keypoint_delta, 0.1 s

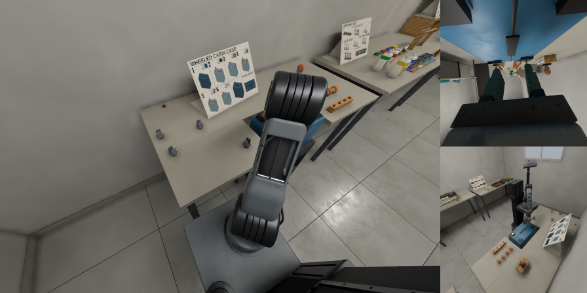R 334 507 623, 57 66 49, -66 0 76, 40. Base. Head -27 52. Camera 609, 0 79 62, 100 0 0

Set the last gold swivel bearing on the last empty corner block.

R454502480493498519485498511 B500500500 E501500
